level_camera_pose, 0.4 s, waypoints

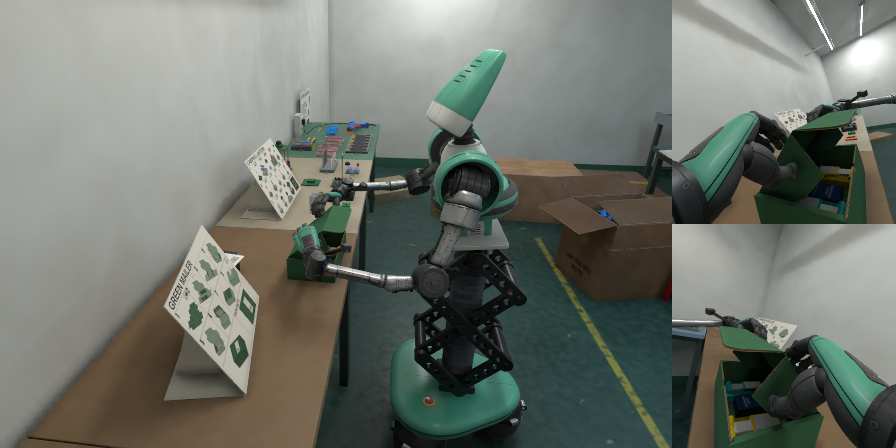R -36 681 1558, -14 63 -77, -56 -69 -46, 54, tips 15 13 124, 21 83 125, 4 80 125, -12 76 122, -27 78 109. L -75 670 1350, 5 55 83, 38 76 -53, 30, tips 15 -25 124, 21 -70 126, 4 -69 125, -13 -69 121, -28 -70 109. Base. Camera 824, 0 41 91, 100 0 0
R491670639486563423444431454054t500500500i500500500m500500500r500500500l500500500 L481668588505555583538576447030t500500500i500500500m500500500r500500500l500500500 B500500500

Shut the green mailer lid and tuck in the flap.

R492668646486563423444431454045t501504500i500493500m500498500r500499500 L481668588505555583538576447031t500501500m500499500r500499500l501498500
